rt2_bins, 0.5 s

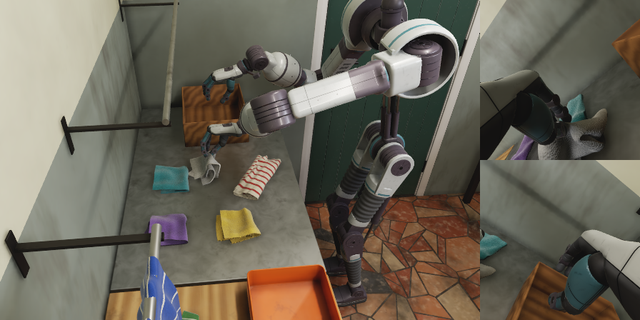R 622 -283 1027, 34 0 -94, 94 0 34, 44, tips 21 26 153, 30 90 155, 6 91 154. L 673 -54 900, 51 20 -84, -85 -2 -52, 0, tips 19 -44 153, 37 -59 154, 5 -64 155. Base. Camera 666 1351 1913, -7 -79 -60, -100 10 -1

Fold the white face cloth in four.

0 128 128 128 128 128 128 160 128 128 128 128 128 128 128 128 128 104 128 109 121 121 123 255 128 127 128 128 128 128 128 128 128 128 128 128
